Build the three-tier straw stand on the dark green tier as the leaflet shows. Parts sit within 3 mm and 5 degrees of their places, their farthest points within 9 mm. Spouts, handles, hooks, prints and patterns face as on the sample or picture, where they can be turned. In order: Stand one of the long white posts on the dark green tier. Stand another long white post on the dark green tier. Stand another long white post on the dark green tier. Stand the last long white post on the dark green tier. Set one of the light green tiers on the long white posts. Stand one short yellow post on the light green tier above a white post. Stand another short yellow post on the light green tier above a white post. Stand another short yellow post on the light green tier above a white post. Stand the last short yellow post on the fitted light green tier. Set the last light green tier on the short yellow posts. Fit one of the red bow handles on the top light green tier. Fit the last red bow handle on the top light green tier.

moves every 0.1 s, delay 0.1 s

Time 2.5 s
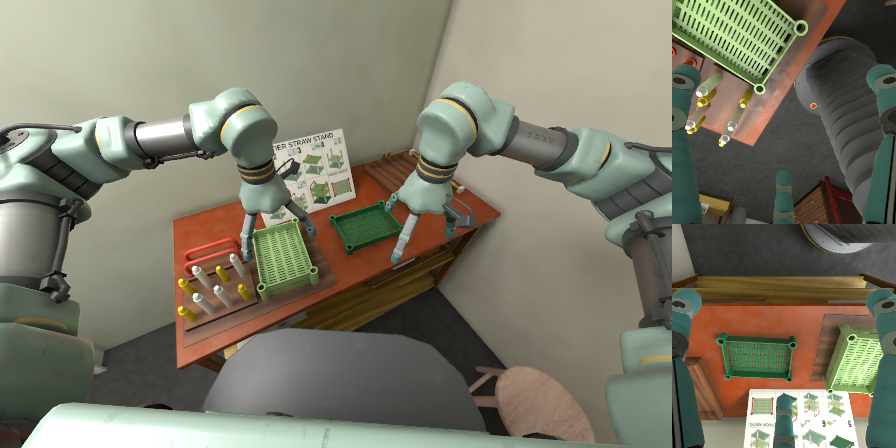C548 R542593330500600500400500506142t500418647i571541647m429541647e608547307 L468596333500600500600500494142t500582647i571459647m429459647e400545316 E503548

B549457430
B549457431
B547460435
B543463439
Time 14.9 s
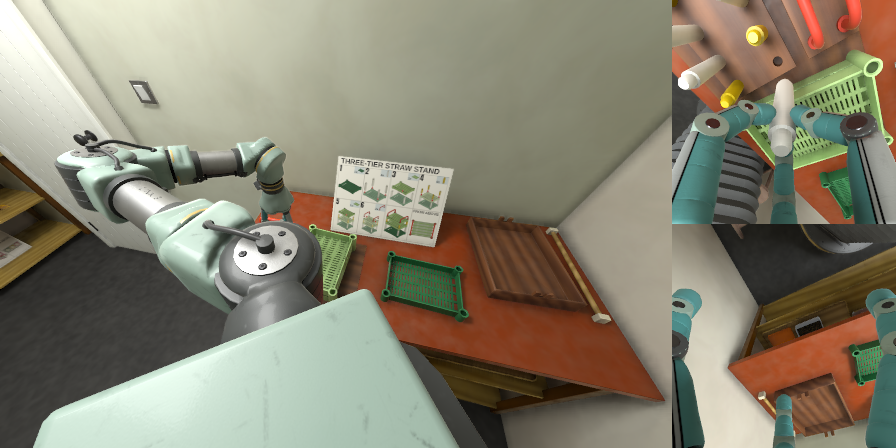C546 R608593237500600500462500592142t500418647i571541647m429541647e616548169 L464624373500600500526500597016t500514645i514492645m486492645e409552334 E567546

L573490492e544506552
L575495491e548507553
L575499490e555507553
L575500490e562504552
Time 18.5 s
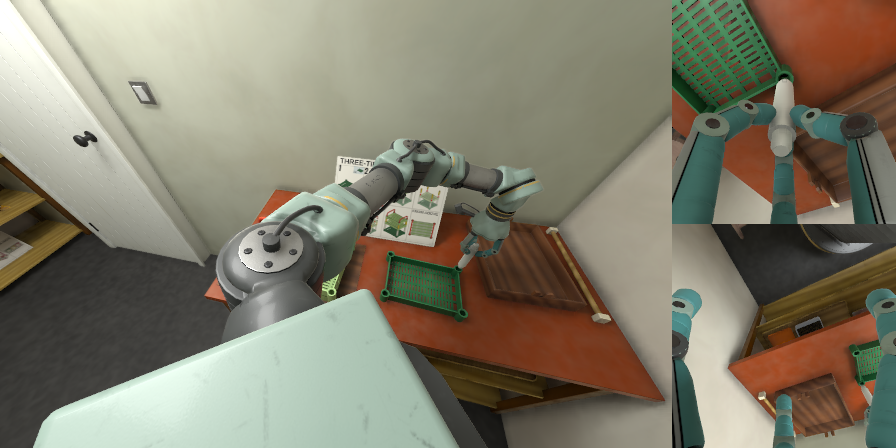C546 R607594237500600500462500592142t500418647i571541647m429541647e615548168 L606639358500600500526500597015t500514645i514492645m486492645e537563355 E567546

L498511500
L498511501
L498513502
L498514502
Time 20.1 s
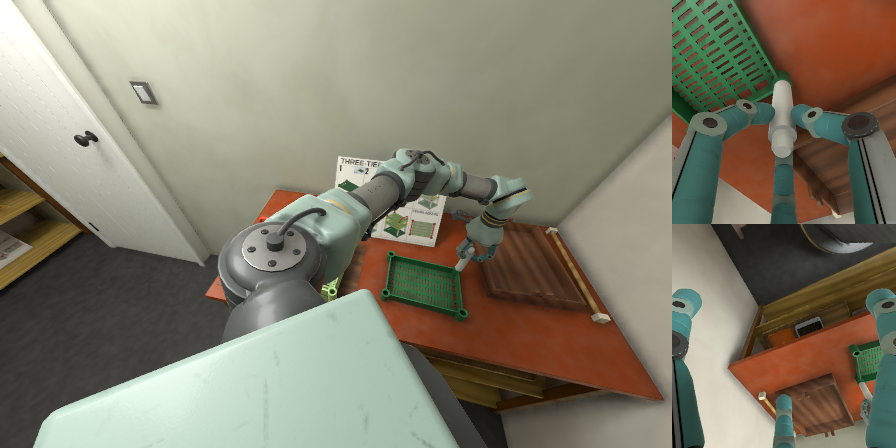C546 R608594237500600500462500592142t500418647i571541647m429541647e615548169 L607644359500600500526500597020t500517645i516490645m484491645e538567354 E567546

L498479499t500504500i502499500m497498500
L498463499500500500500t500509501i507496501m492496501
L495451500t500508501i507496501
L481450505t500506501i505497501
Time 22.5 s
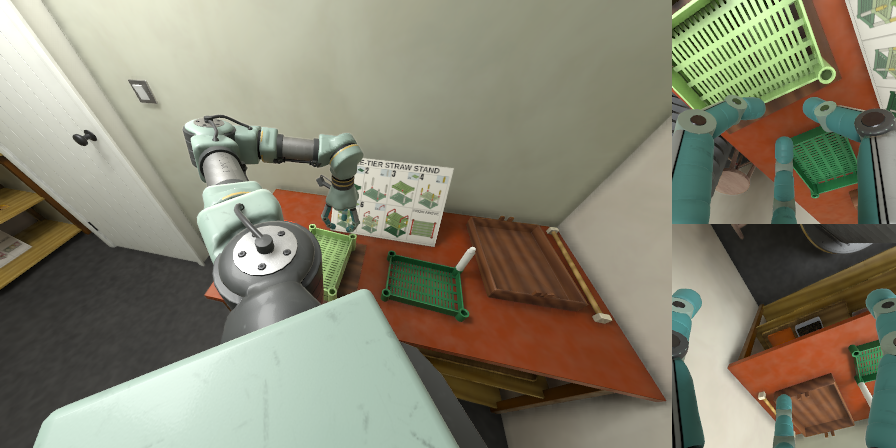C546 R608593237500600500462500592142t500418647i571541647m429541647e616548168 L499625373500600500526500597039t500528647i524486646m476486646e432554357 E567546

L422500485e439496447
L423500483e443494444
L423499481e449490440
L423499479e454490437
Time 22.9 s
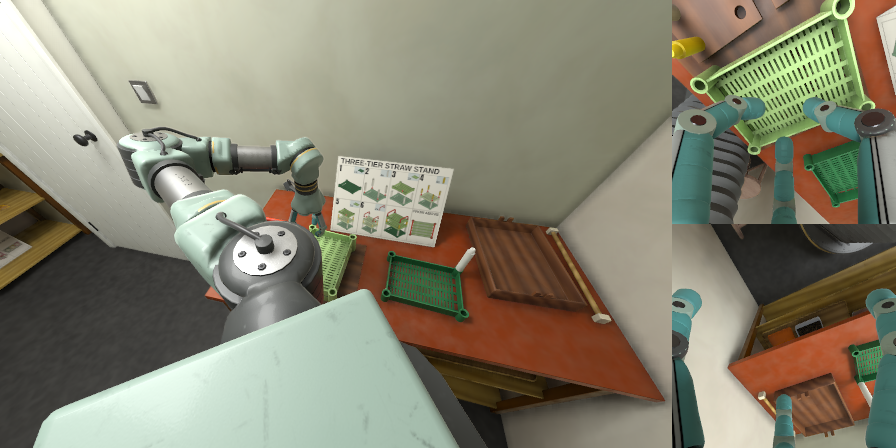C546 R608593237500600500462500592142t500418647i571541647m429541647e616548168 L473626368500600500526500597039t500528647i524486646m476486646e413553340 E567546

L424499477e458488434
L424501475e463489432
L426503474e468488432
L432506474e475489438
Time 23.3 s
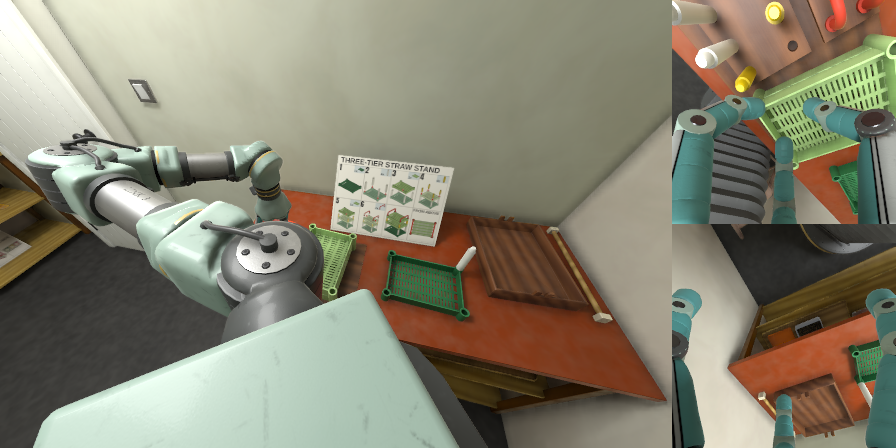C546 R608593237500600500462500592142t500418647i571541647m429541647e616548169 L450626362500600500526500597039t500528647i524486646m476486646e401549319 E567546

L440511476500501500500e485476453
L456516481e495471475
L472519488e500473492
L486515494e502483501
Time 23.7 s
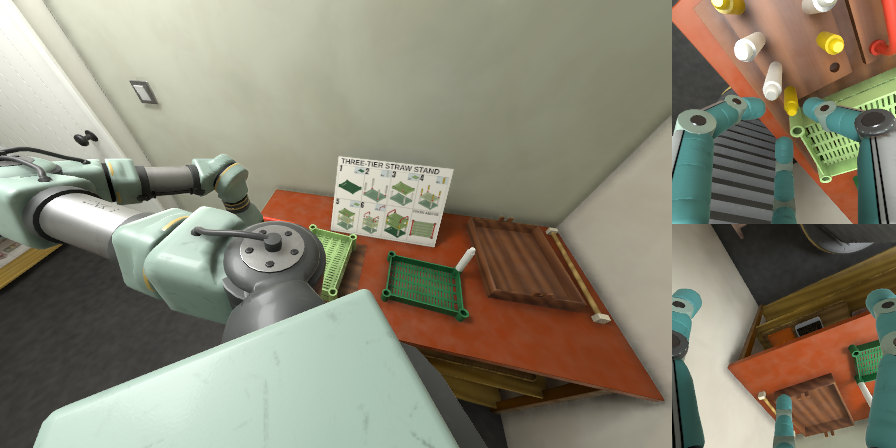C546 R608593237500600500462500592142t500418647i571541647m429541647e616548169 L437631357500600500527500596039t500528647i524486646m476486646e397542308 E567546

L494509497
hold
hold
hold
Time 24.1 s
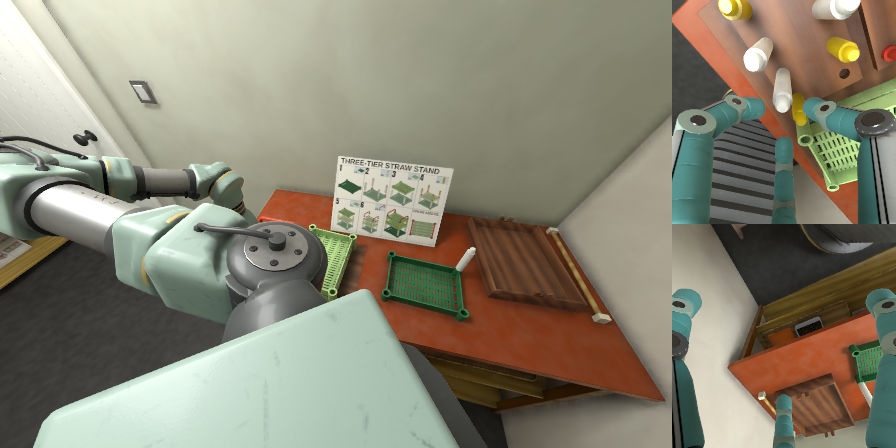C546 R608593237500600500462500592142t500418647i571541647m429541647e616548169 L436633356500600500527500596039t500528647i524486646m476486646e397540308 E567546

hold
L499506498e502498506
L499514498e505497513
L499526497e508498521
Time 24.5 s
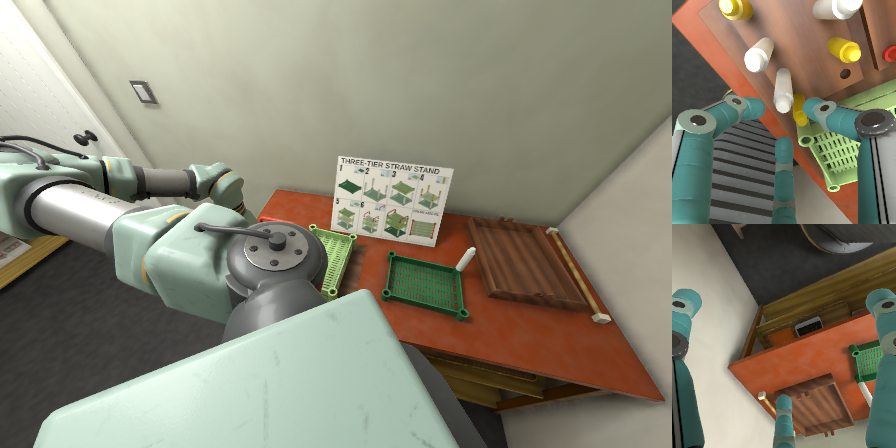C546 R608594237500600500462500592142t500418647i571541647m429541647e616548169 L436636356500600500527500596039t500528647i524486646m476486646e398540309 E567546

L499534497500499500500e509500525
L500535498e509501526
L499529498
L499519498
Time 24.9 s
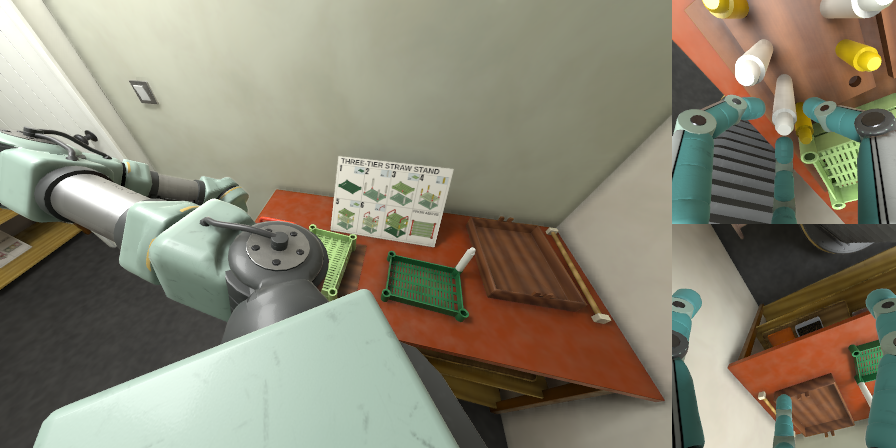C546 R608594237500600500462500592142t500418647i571541647m429541647e616548169 L436646356500600499526500597039t500528647i524486646m476486646e400540316 E567546

hold
hold
hold
hold
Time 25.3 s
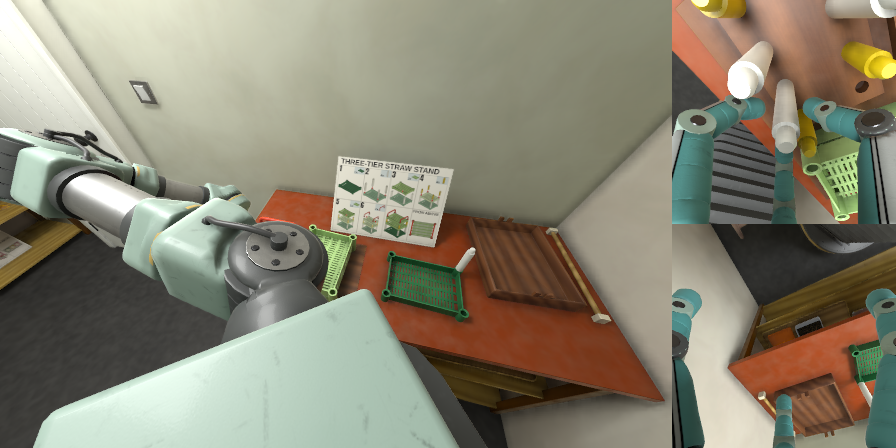C546 R608594237500600500462500592142t500418647i571541647m429541647e616548169 L436648355500600500526500597039t500528647i524486646m476486646e401541318 E567546

hold
Lt500496500i497502500m503501500
Lt500488500i490506500m510505500
Lt500488500
Lt500495500i494503500m509505500
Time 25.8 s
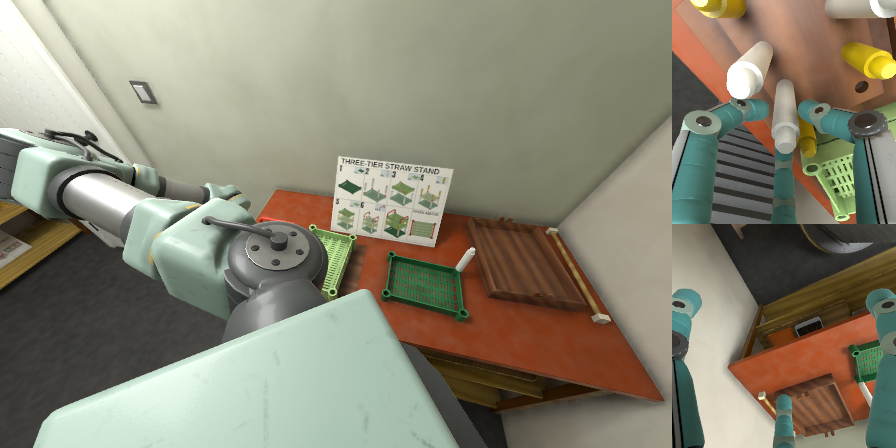C546 R608594237500600500462500592142t500418647i571541647m429541647e616548169 L436648355500600500526500597020t500517647i516491647m484490647e401541318 E567546

Lt500496500i496502500m504503500
Lt500488494i485508492m514508492
Lt500477487i473515481m526515481
Lt500480488i476514483m523513483
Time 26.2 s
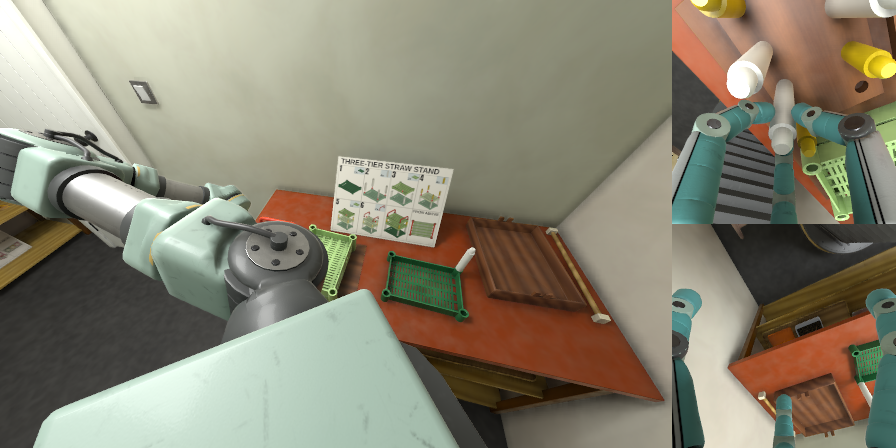C546 R608594237500600500462500592142t500418647i571541647m429541647e616548169 L436648355500600500526500597017t500515646i515492646m485491646e401541318 E567546

L500497499t500483490i478513485m522512485
L500490499t500482490i477514484m523513485e503488503
L500481499t500480489i475515482m525514483e506477504
L499467499t500478487i473516479m527515480
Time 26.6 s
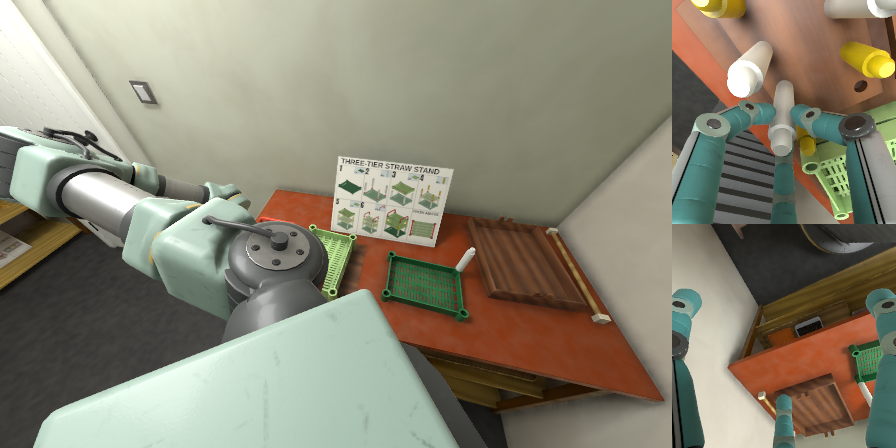C546 R608594237500600500462500592142t500418647i571541647m429541647e616548169 L436645355500600500526500597016t500515646i514492646m485492646e401539318 E567546

L500454499i472516479m528516480
L503440500t500477486i472517478m529516478
L509433501i471517477
L524436506t500475484i469518475m532517475
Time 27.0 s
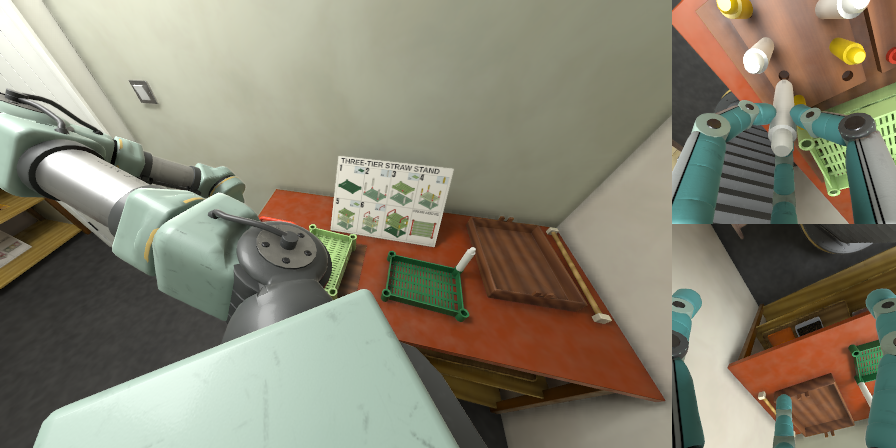C546 R608593237500600500462500592142t500418647i571541647m429541647e616548169 L437630356500600500526500597016t500515646i514492646m485492646e403525314 E567546

L540445511t500472481i466520471m534519471e515470510
L555460515i466520470m535519470e518486528
L565473517t500472481i465521469m535520470
L570485516m536520469
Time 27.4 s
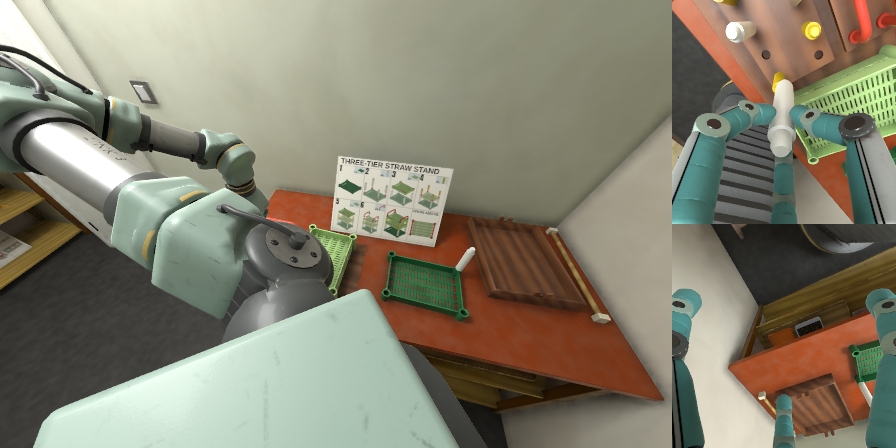C546 R608593237500600500462500592142t500418647i571541647m429541647e616548169 L454616361500600500526500597015t500514645i514492646m485491646e408518320 E567546

L573493514500500500500i464521468
L575499511t500471480
L576503508e537524561
L576504505e542530560
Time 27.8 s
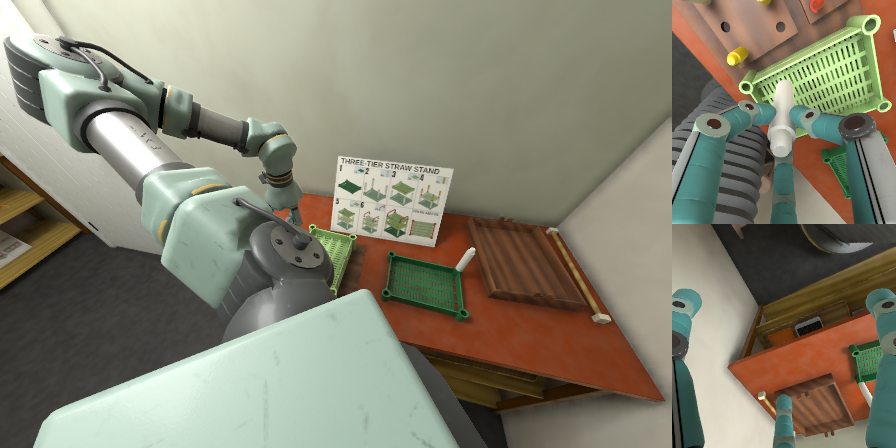C546 R608593237500600500462500592142t500418647i571541647m429541647e616548168 L473615364499600500526501597015t500514645i514492646m485491646e418522338 E567546

L576505503e545535558
L576505500
L577505497
L577505493
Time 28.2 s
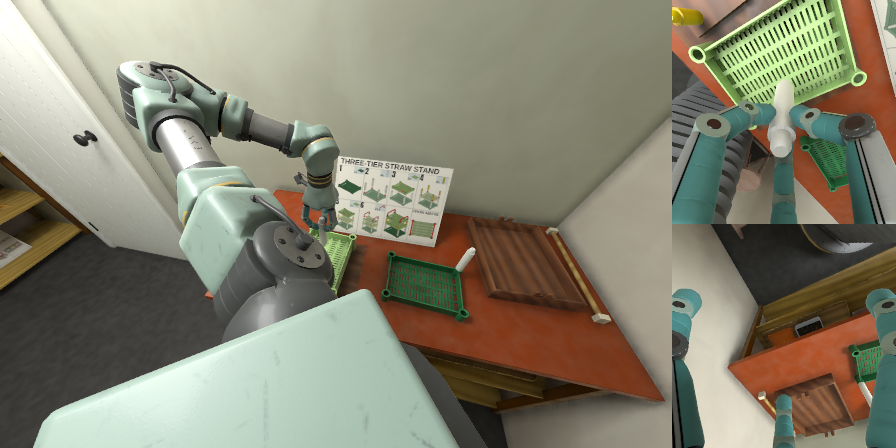C546 R608594237500600500462500592142t500418647i571541647m429541647e616548168 L500617365499600500526501597015t500514645i514492646m485491646e432533355 E567546

L576505490
L575504487
L575504484
L574504480
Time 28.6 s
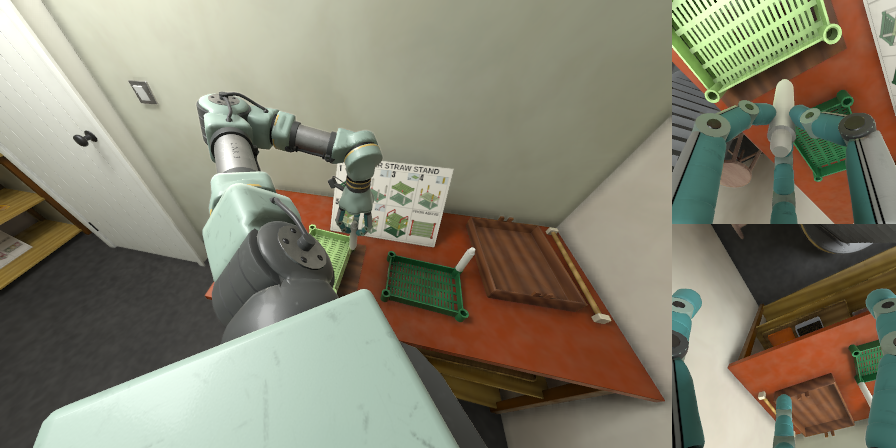C546 R608594237500600500462500592142t500418647i571541647m429541647e616548168 L523619362499600500526501597015t500514645i514492646m485491646e451548367 E567546

L574505477e578557519
L572505474e581549512
L571504471t500472481m537520468
L570504468
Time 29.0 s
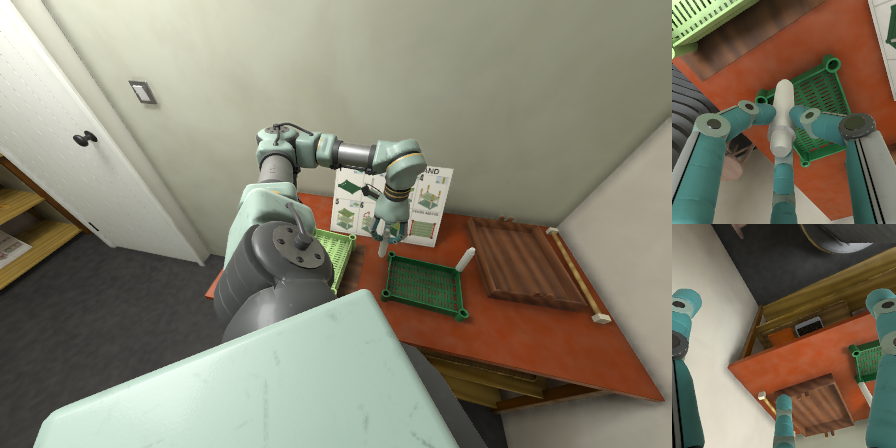C546 R608594237500600500462500592142t500418647i571541647m429541647e616548168 L542621355499600499526501597015t500514645i514492646m485491646e474565372 E567546

L569504465
L568504462
L566504459
L565504457
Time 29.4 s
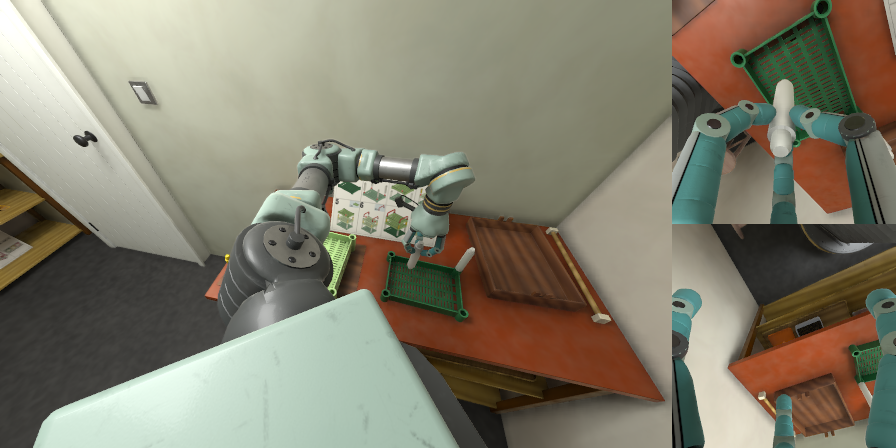C546 R608594237500600500462500592142t500418647i571541647m429541647e615548168 L565623343499600499526501597015t500514645i514492646m486491646e498573370 E567546

L563505455
L561506453
L558508452e569507469
L553511454e562502469
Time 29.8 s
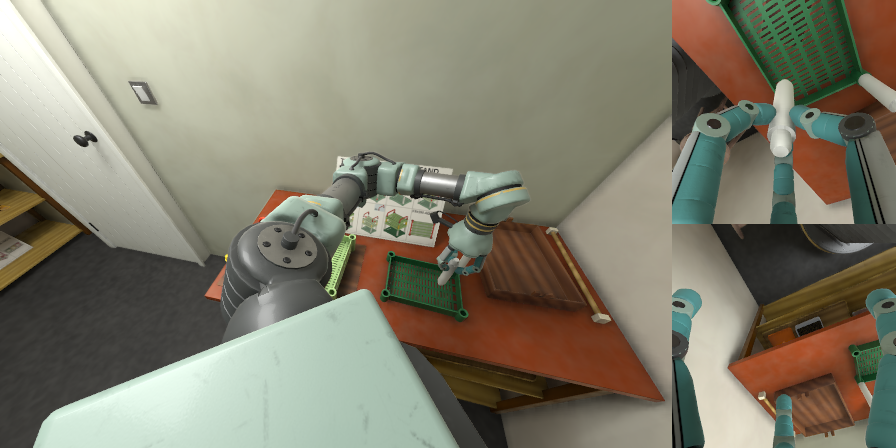C546 R607594237500600500462500592142t500418647i571541647m429541647e615548168 L584626330499600500526501597015t500514645i514492646m486491646e520576363 E567546

L546515458e552502471
L532518469
L519520481
L508515491
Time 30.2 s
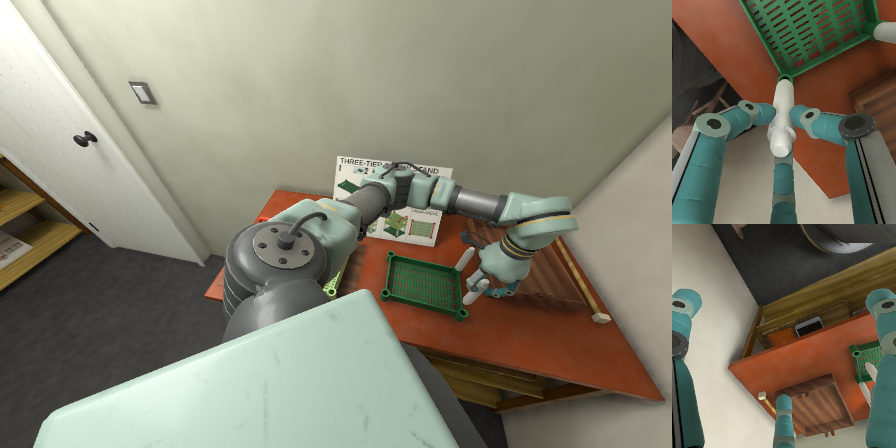C546 R607593237500600500462500592142t500418647i571541647m429541647e615548169 L594630321499600500526500597015t500514645i514492646m486491646e533577355 E567546

hold
hold
hold
hold
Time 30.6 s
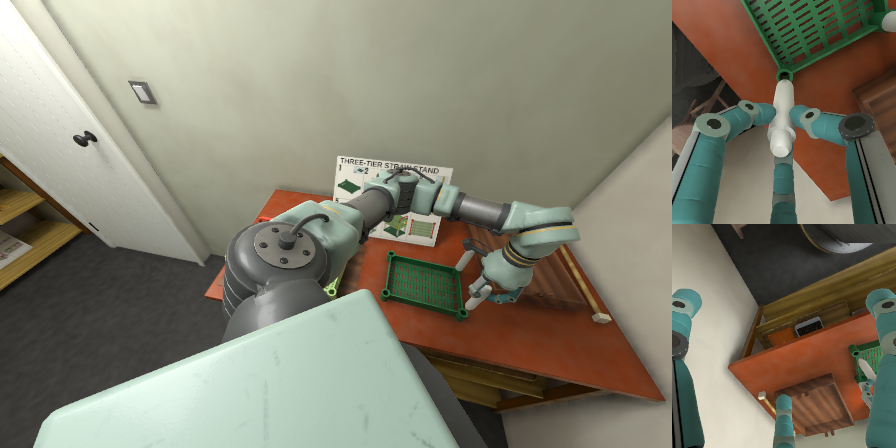C546 R607593237500600500462500592142t500418647i571541647m429541647e615548168 L595633320500600500526500597015t500514645i514492646m486491646e533578354 E567546

hold
L500506498
L500513498
L500518498e502506496
L500517499e502504497
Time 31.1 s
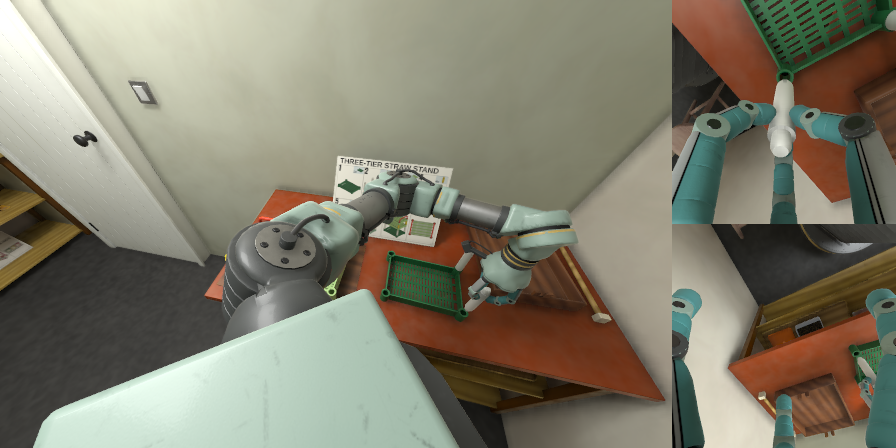C546 R607593237500600500462500592142t500418647i571541647m429541647e615548168 L595636320500600500526500597015t500514645i514492646m486491646e533580354 E567546

L499514499e502503497
L499512499t500472482i464521467m537519467
L499511500
L498512502
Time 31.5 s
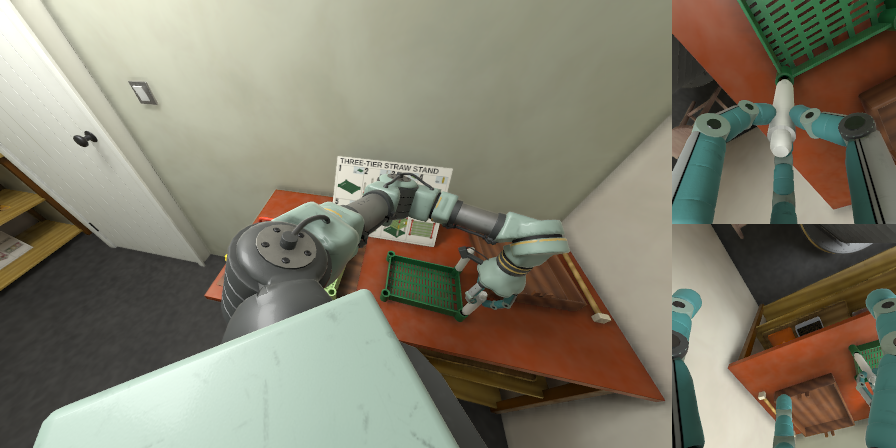C546 R607594237500600500462500592142t500418647i571541647m429541647e615548168 L595641320500600500526500597015t500514645i514492646m486491645e533582353 E567546

L498513503
L498514504
L497518504
L497520503
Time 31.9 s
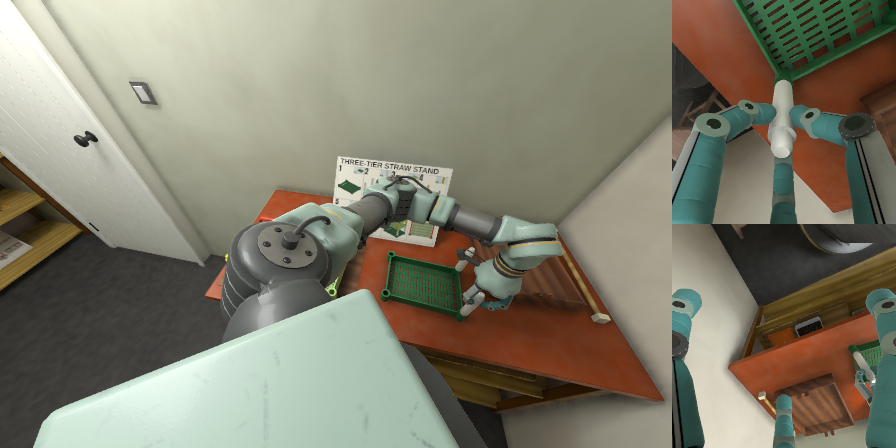C546 R608594237500600500462500592142t500418647i571541647m429541647e616548169 L596644321500600500526500597015t500514645i514492645m486491645e533583353 E567546

L497519502
L497517502t500471480i464520469m535521470
L497517502
hold
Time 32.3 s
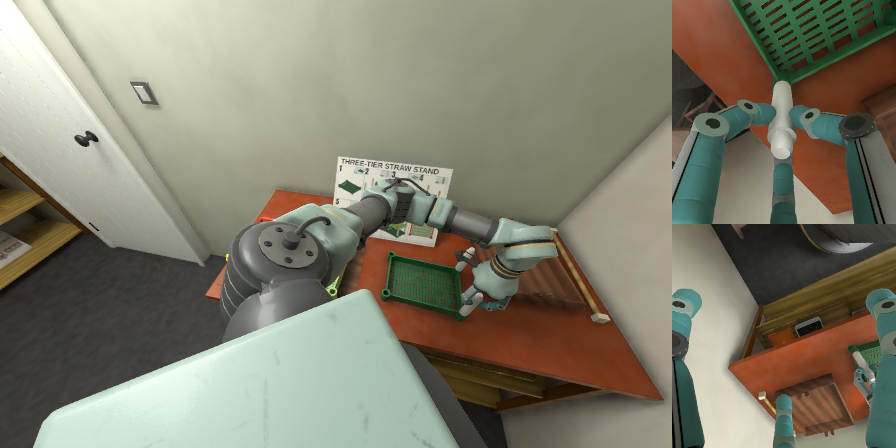C545 R608594237500600500462500592142t500418647i571541647m429541647e616548169 L596645322501600500526500597015t500513645i514492645m486491645e533584354 E567546

hold
L498510501t500478487i471517480m528517480
L499504500t500492496i489507495m511507495
L499501499501500501500t500501500i500500501m500500501
L499498499t500502500i501499500m499499500
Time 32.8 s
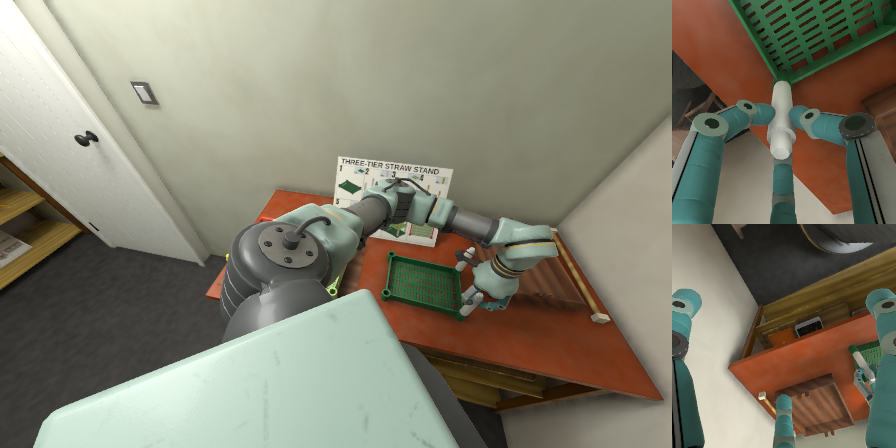C546 R608594237500600500462500592142t500418647i571541647m429541647e616548169 L596645321500600499526500597017t500515645i516491645m485490645e533584353 E567546

L499491499t500503500i502499500m498499500
L498481499t500504500i502499500m497498500
L498466499t500510501i507496501m492496501
L496454500t500509501i507496501
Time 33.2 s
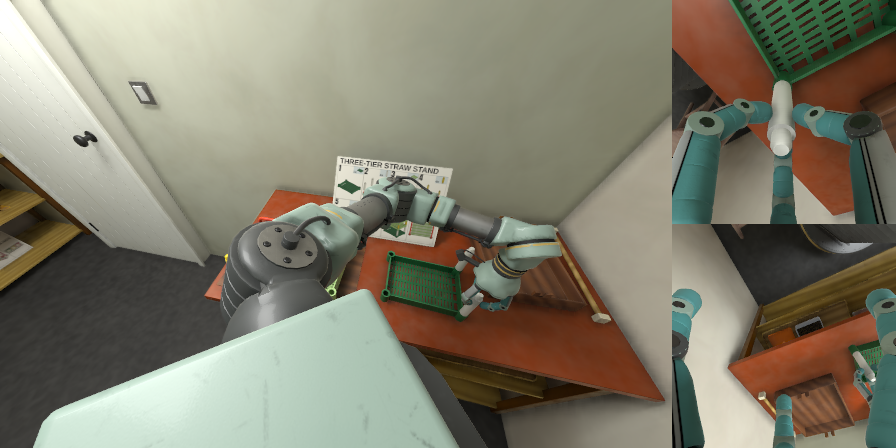C546 R607594237500600500462500592142t500418647i571541647m429541647e615548168 L595641321500600500526500597027t500521645i519489646m481488646e533581353 E567546

L486451508t500507501i505497501m495498501
L473455517
L458467527
L446479534
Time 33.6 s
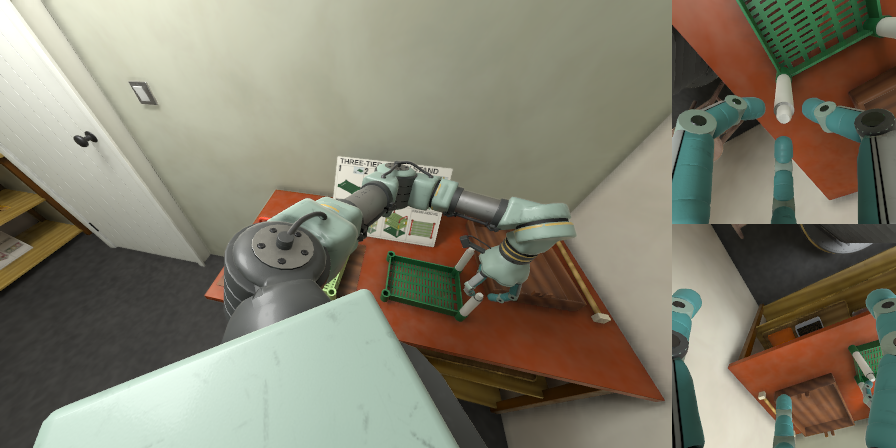C546 R607594237500600500462500592142t500418647i571541647m429541647e615548169 L590628325500600500526500597039t500527646i524486647m476486647e528573360 E567546

L439488538
L435494539
L434497538
L433498537
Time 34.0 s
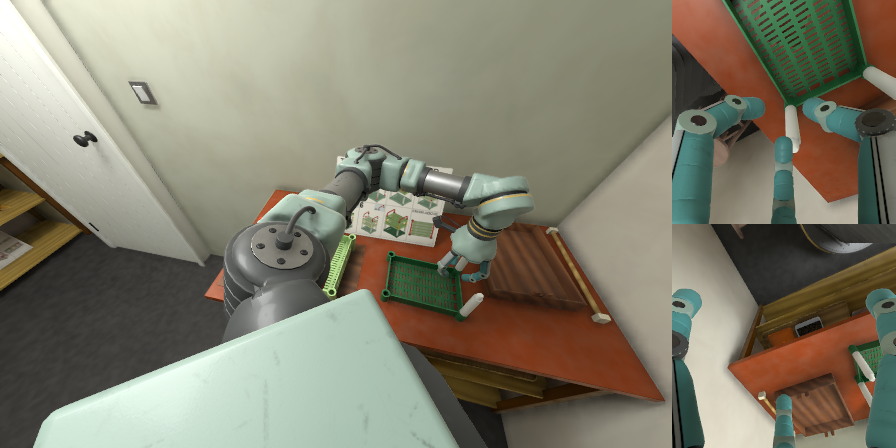C546 R607593237500600500462500592142t500418647i571541647m429541647e615548168 L574625335501600500526500597039t500527646i524486647m476486647e508570368 E567546

L433499535
L432499534
L431500533
L430499532
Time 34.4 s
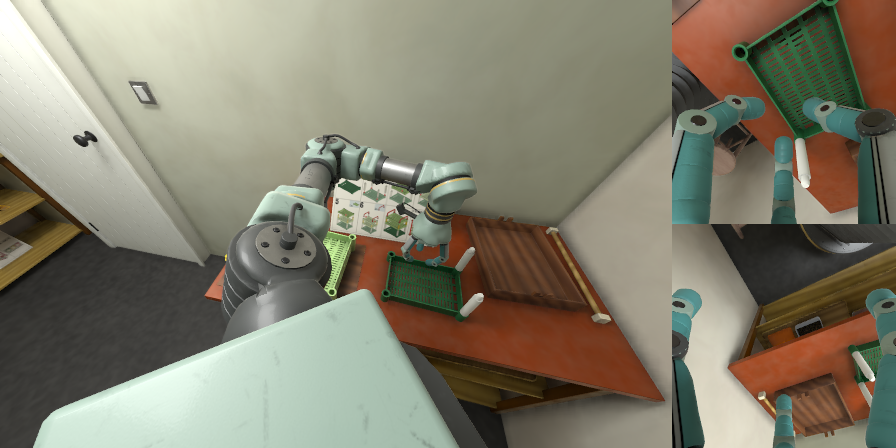C546 R608594237500600500462500592142t500418647i571541647m429541647e615548168 L554625346500600500526500597039t500527646i524486647m476486647e485566373 E567546

L430499530
L430499529
L430499527
L429499526
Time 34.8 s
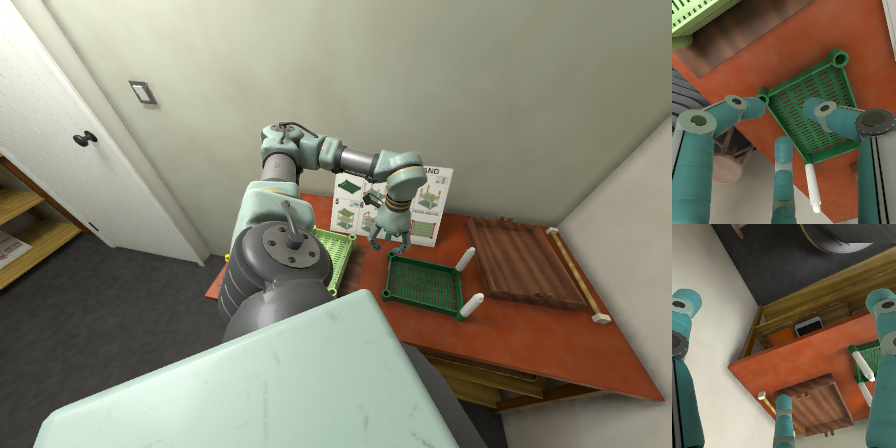C546 R608593237500600500462500592142t500418647i571541647m429541647e616548168 L530625357500600500526500597039t500527646i524486647m476486647e461557371 E567546

L428499525
L427498524
L427498523
L427498522e448464466
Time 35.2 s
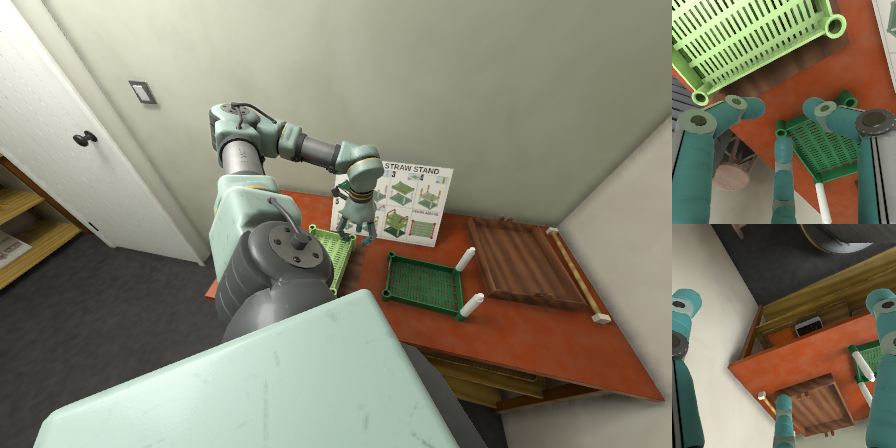C546 R608594237500600500462500592142t500418647i571541647m429541647e616548168 L511626364500600500526500597039t500527646i524486647m476486647e441544363 E567546

L427499520e452468464
L426499519e457471463
L425499517e460474462
L425499516e464477462
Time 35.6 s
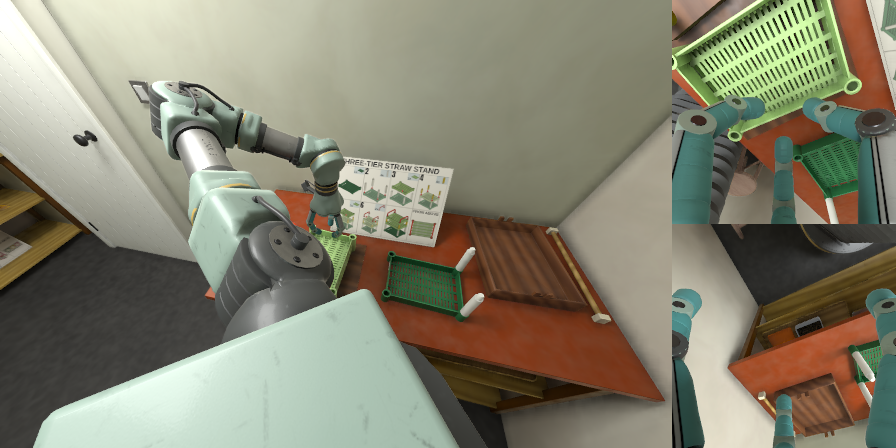C546 R608593237500600500462500592142t500418647i571541647m429541647e616548168 L486626372500600500526500597039t500527646i524486647m476486647e427534351 E567546

L425499514e468481463
L425499513e471484464
L424499512e474487466
L424500511e477490468
